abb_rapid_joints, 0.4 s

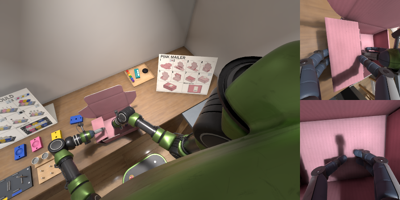R joints -24 -4 92 29 -63 109, 449 -22 20, 18 -8 -98, -11 -99 7, 18, tips 0 -16 143, 12 17 146, -12 21 145. L joints 13 -4 91 73 -99 59, 462 116 92, 28 -56 -78, -29 -83 49, 62, tips 0 29 145, 12 -52 146, -12 -49 147. Torso joints 726. Base. Camera 86 -33 915, 42 -26 -87, -52 -85 0
T_ROB_R: MoveAbsJ [-24.5,-3.7,91.9,29.2,-63.3,109.2], vmax, fine, tool0;
T_ROB_R: g_MoveTo 18.0;
T_ROB_R: Set_thumb [0.0,-15.8,143.4];
T_ROB_R: Set_index [11.5,17.4,146.2];
T_ROB_R: Set_middle [-11.5,21.2,145.3];
T_ROB_L: MoveAbsJ [12.8,-4.3,90.7,72.5,-99.3,59.2], vmax, fine, tool0;
T_ROB_L: g_MoveTo 62.3;
T_ROB_L: Set_thumb [0.0,28.5,145.1];
T_ROB_L: Set_index [11.5,-52.4,145.8];
T_ROB_L: Set_middle [-11.5,-49.3,146.7];
Set_torso [725.6];
Set_base [0.0,0.0,0.0];

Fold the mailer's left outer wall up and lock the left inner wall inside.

T_ROB_R: MoveAbsJ [-24.3,-3.8,90.6,30.0,-62.1,108.0], vmax, fine, tool0;
T_ROB_R: g_MoveTo 20.6;
T_ROB_R: Set_thumb [0.0,-18.7,145.4];
T_ROB_R: Set_index [11.5,17.9,146.3];
T_ROB_R: Set_middle [-11.5,18.7,146.3];
T_ROB_L: MoveAbsJ [14.0,-1.5,85.7,76.2,-103.6,57.6], vmax, fine, tool0;
T_ROB_L: g_MoveTo 47.9;
T_ROB_L: Set_thumb [0.0,5.4,137.1];
T_ROB_L: Set_index [11.5,-29.2,146.1];
T_ROB_L: Set_middle [-11.5,-27.7,146.2];
Set_torso [724.8];
Set_base [0.0,-0.1,0.0];
